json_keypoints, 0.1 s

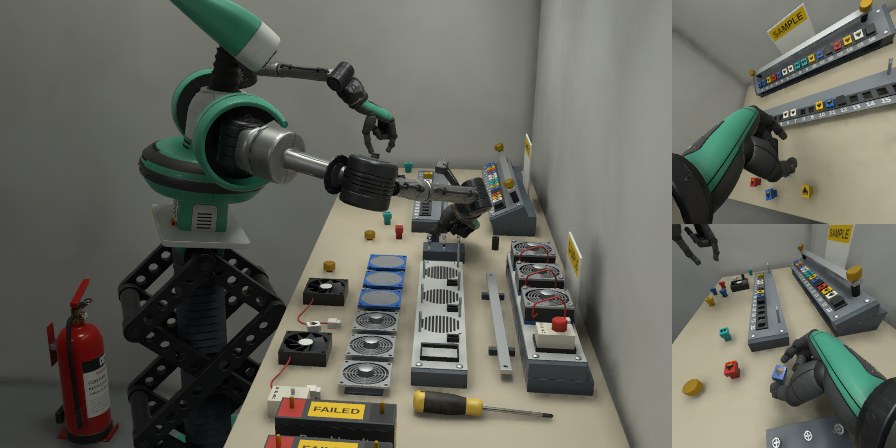R 515 -132 888, -42 51 -75, 77 64 1, 22, tips 15 21 124, 16 72 126, 7 43 73, -10 39 64, -22 40 58. L 498 225 1012, 0 0 -100, -100 0 0, 19, tips 15 -23 124, 15 -71 125, 6 -43 74, -10 -40 66, -21 -39 60. Base. Camera -239 -1830 1509, 27 91 -31, 96 -29 -1
{"right": {"points": [565.4, -194.0, 977.6, 498.7, -145.9, 887.7, 530.9, -118.9, 888.1], "thumb": [15.3, 20.9, 124.3], "index": [15.6, 72.5, 125.7], "middle": [6.7, 43.5, 73.5], "ring": [-9.8, 39.3, 64.3], "little": [-21.8, 39.9, 57.6]}, "left": {"points": [497.9, 224.8, 1132.5, 478.5, 224.6, 1012.4, 517.9, 224.5, 1012.5], "thumb": [14.7, -22.8, 124.0], "index": [15.1, -71.4, 125.0], "middle": [6.2, -43.1, 73.8], "ring": [-10.0, -40.3, 65.9], "little": [-21.2, -38.8, 59.8]}, "base": [0.0, 0.0, 0.000]}

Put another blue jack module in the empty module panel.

{"right": {"points": [563.1, -191.8, 994.3, 498.2, -145.9, 902.0, 530.4, -118.9, 902.3], "thumb": [15.3, 20.3, 124.3], "index": [15.5, 72.0, 125.6], "middle": [6.7, 44.1, 73.2], "ring": [-9.8, 40.3, 65.3], "little": [-21.4, 39.8, 58.6]}, "left": {"points": [497.9, 224.8, 1132.5, 478.6, 224.6, 1012.4, 517.8, 224.5, 1012.5], "thumb": [14.6, -22.9, 124.0], "index": [15.0, -71.0, 125.0], "middle": [6.1, -43.6, 73.4], "ring": [-10.0, -40.4, 65.9], "little": [-20.8, -38.7, 59.8]}, "base": [0.1, 0.0, 0.000]}
